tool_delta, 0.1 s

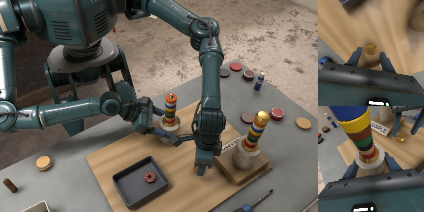R 33 715 543, 85 53 0, 1 -1 -100, 71. L 133 734 412, 1 100 0, 17 0 99, 54. Base. Camera 784, 0 75 66, 100 0 0

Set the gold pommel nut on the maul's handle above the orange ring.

R500500500500500500490 L500500516 B500500500
